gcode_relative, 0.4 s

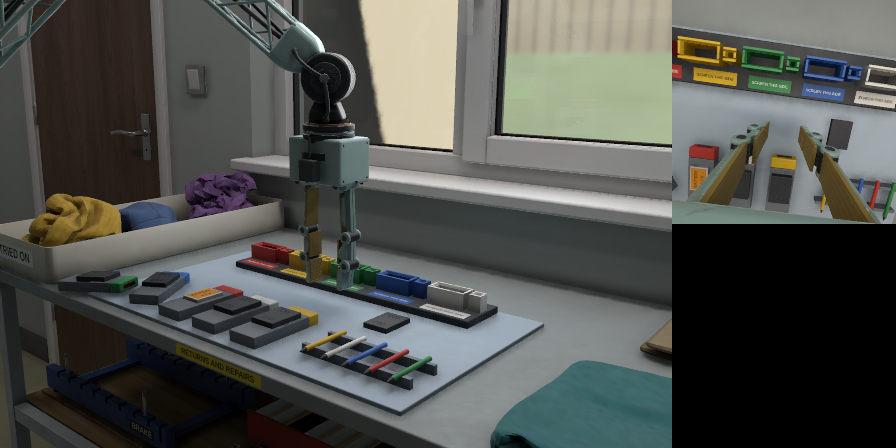R 509 -726 77, 0 0 -100, 0 -100 0, 60. Base. Camera -411 -1538 439, 74 64 -22, 65 -76 0

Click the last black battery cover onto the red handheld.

M100 (base) -0.2 -94.3 0.1
